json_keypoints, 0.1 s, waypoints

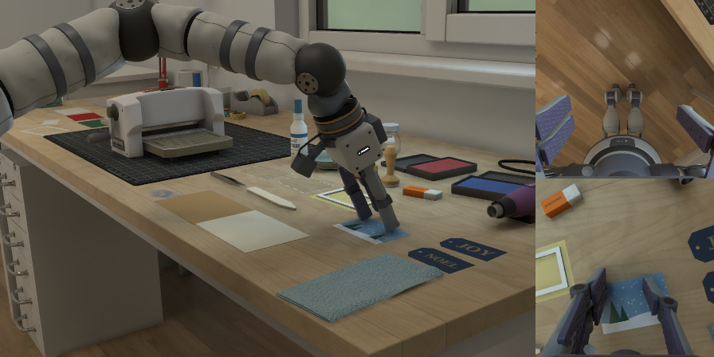R 308 -722 23, 29 -32 -90, -86 -51 -10, 47. L 344 -10 276, 0 0 -100, 0 -100 0, 120. Camera -611 -758 324, 94 20 -26, 20 -98 -4
{"right": {"points": [272.7, -682.8, 131.2, 336.9, -704.5, 26.6, 279.1, -738.6, 20.0]}, "left": {"points": [343.7, -9.4, 395.9, 343.8, -79.5, 275.9, 343.7, 60.5, 275.9]}}

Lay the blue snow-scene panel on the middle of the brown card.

{"right": {"points": [215.0, -682.1, 129.7, 280.2, -697.5, 24.6, 225.3, -736.7, 18.1]}, "left": {"points": [343.6, -9.8, 396.0, 343.6, -79.8, 276.0, 343.5, 60.2, 276.0]}}
